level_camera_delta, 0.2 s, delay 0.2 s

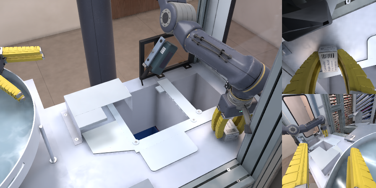R -296 477 598, 97 18 -18, -23 35 -91, 110. L 272 684 574, -2 100 8, -97 0 -23, 44. Camera 696, 0 68 74, 100 0 0

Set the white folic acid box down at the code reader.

R500500500 L500502499500500500531
